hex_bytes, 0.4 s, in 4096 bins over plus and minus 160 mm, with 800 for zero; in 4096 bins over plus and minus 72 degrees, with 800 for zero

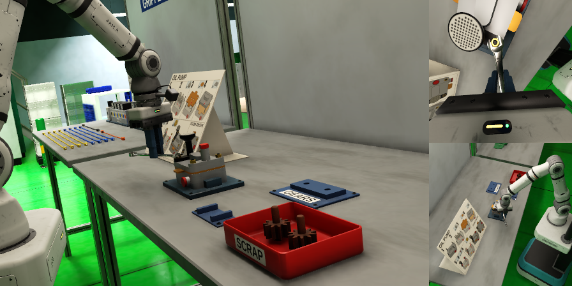R -178 215 1234, -1 100 0, -59 0 -81, 13. Camera 301, -2 17 99, 99 13 0

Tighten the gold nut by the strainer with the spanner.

8217178038077FB9C3FFF
